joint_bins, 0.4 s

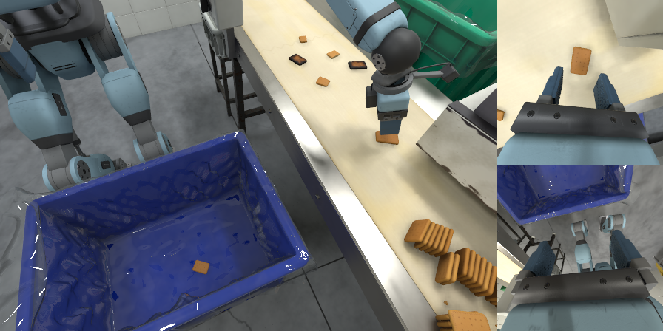R joints 82 4 -79 93 -97 101 -92, 502 97 1078, 0 0 -100, 0 -100 0, 94. L joints 79 61 -106 49 87 -55 53, 653 793 864, 17 27 -95, 85 -53 0, 53. Torso joints 311. Camera 928 360 1301, -52 16 -84, 34 94 -3

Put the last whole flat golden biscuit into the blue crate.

128 128 128 128 128 128 128 255 111 111 136 93 142 136 107 143 128
